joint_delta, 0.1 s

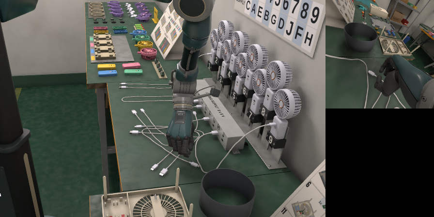R joints 0 83 -68 91 -106 63 27, 76 -527 834, -3 -24 -97, -99 11 1, 2, tips 18 34 105, 19 59 106, 6 43 74, -10 41 65, -21 39 59. Torso joints 878. Base. Camera -738 -602 1470, 85 17 -51, 22 -97 4

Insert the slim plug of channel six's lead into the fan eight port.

R498476498471498493495503t500498501i499503501m500500501r500500500l500500501 B500500500
